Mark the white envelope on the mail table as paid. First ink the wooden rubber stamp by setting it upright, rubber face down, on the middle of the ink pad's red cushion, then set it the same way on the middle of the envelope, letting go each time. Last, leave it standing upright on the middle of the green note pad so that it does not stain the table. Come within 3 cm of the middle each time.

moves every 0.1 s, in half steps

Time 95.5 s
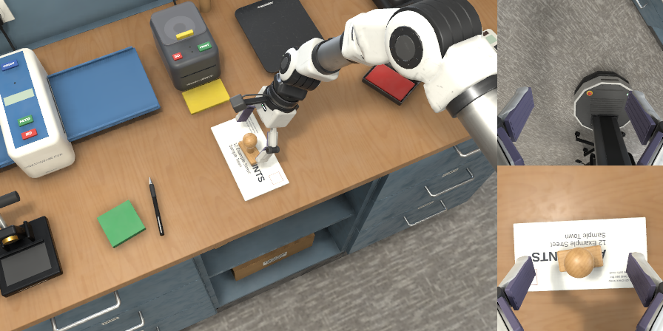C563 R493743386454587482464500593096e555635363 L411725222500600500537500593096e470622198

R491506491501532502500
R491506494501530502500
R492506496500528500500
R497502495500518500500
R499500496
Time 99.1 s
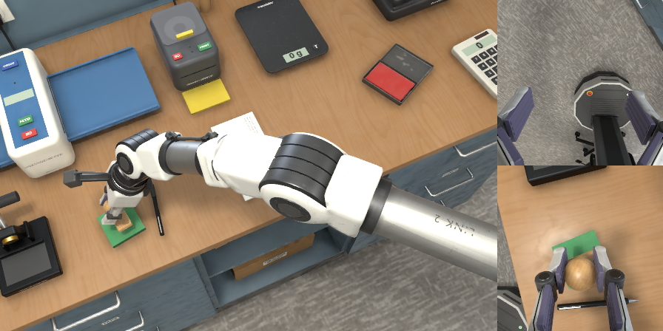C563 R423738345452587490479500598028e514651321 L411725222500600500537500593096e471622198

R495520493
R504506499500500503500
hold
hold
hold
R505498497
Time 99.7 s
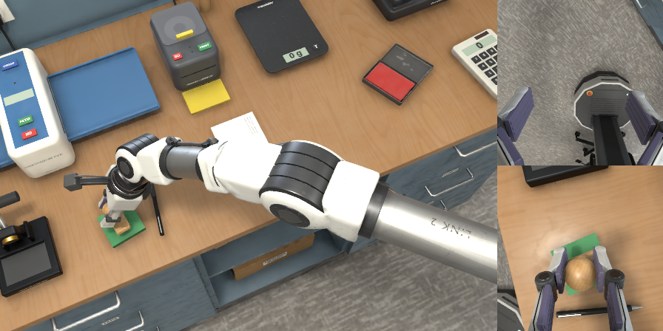C563 R422740345451587490479500598028e513655321 L411725222500600500537500593096e471622198

hold
R506498498
R509498499
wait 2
R505496497
hold
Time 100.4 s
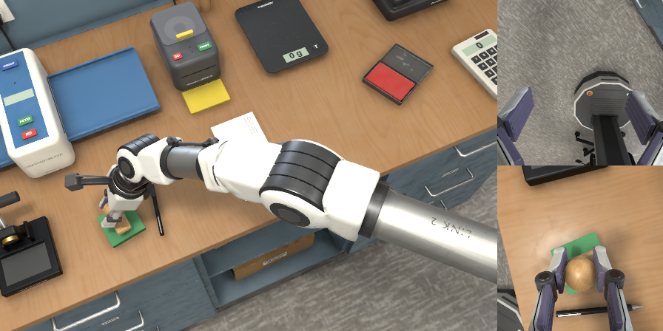C563 R423740345451587490480500598028e513655321 L411725222500600500537500593096e471622198

R505498497
R505508497
R506518498
R506518498
R504512499501500502540
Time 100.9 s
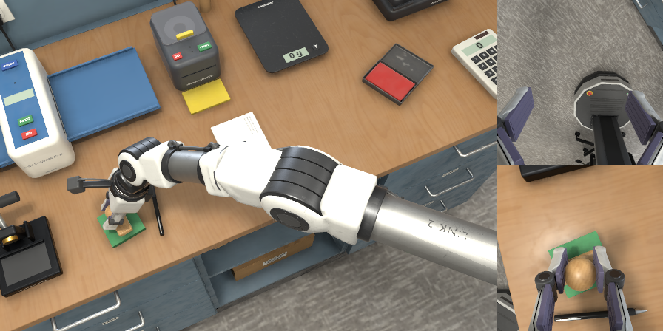C563 R423743345451587490479500598028e514659321 L411725222500600500537500593096e471622198

R503504498501500502540
R505500497500500500540
R505500497500500500540
R506500498500500500540
R506498498500500500540
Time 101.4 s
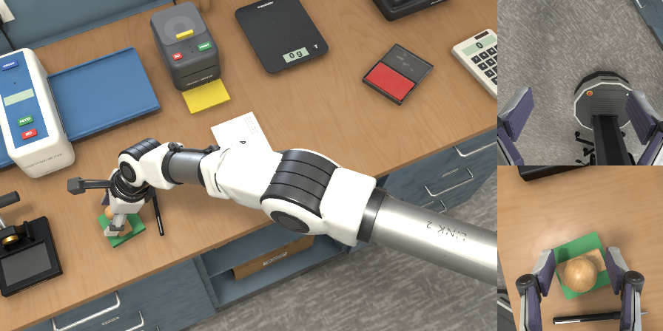C563 R422744345451587490479500598056e514661321 L411725222500600500537500593096e471622198

R508496497500500500540
hold
hold
hold
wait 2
R508474497
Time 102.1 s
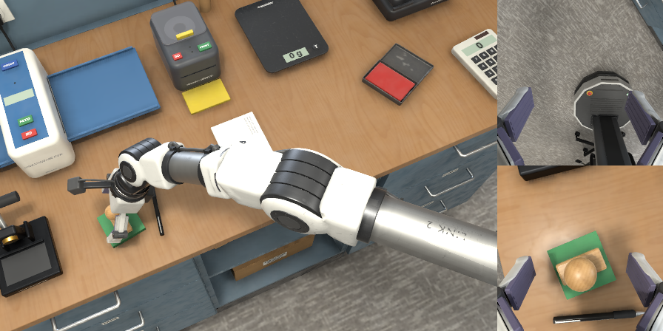C563 R422744345451587490479500598096e514661321 L411725222500600500537500593096e471622198

R513448498
R526420501
R542406504
R553402506500500500500
R556412507
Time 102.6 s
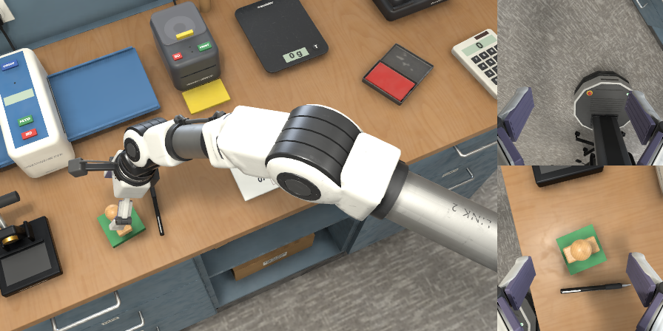C563 R428728346451586490480500598096e517634323 L411725222500600500537500593096e471622198

R546432506
R533454506
R518478502
R507492500
hold
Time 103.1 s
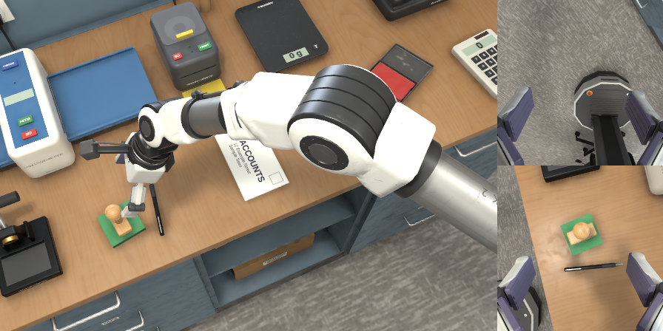C563 R436715348451586490480500598096e521621325 L411725222500600500537500593096e470622198

hold
hold
hold
R503496498
R502496499
hold
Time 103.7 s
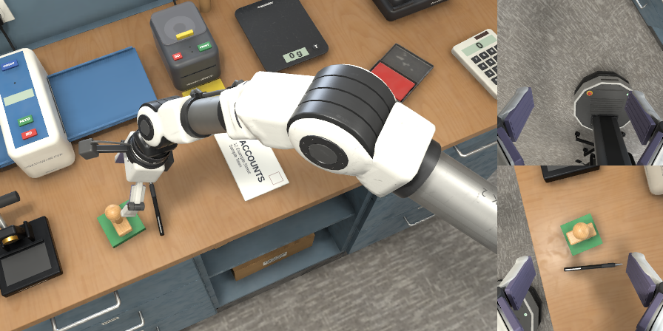C563 R436715348451587490479500598096e521621325 L411725222500600500537500593096e471622198

R502498499
hold
hold
hold
hold
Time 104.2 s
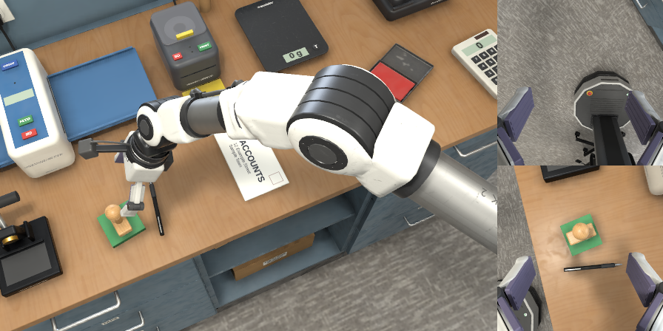C563 R436715348451587490479500598096e521622325 L411725222500600500537500593096e471622198

hold
hold
hold
hold
hold
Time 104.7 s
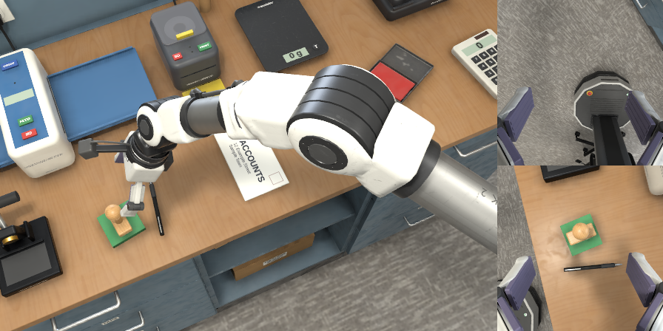C563 R436715348451587490479500598096e521622325 L411725222500600500537500593096e471622198

done
